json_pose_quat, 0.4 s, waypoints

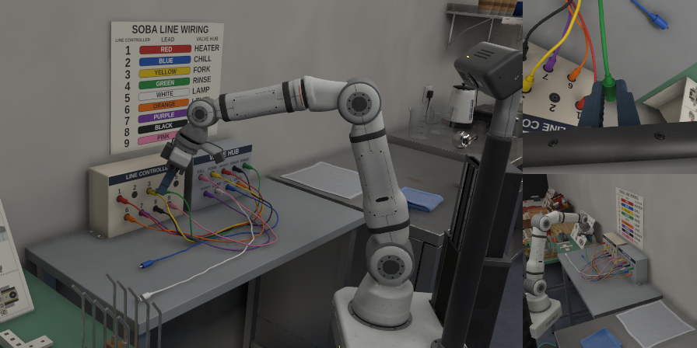R 640 -75 173, 41 2 -91, -3 100 0, 12. Base. Camera 436 1271 681, -3 -95 -32, -100 0 9
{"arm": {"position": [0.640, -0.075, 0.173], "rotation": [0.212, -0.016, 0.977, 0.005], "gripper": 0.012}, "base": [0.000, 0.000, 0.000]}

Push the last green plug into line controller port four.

{"arm": {"position": [0.604, -0.167, 0.183], "rotation": [0.207, 0.161, 0.964, -0.035], "gripper": 0.000}, "base": [0.000, 0.000, 0.001]}
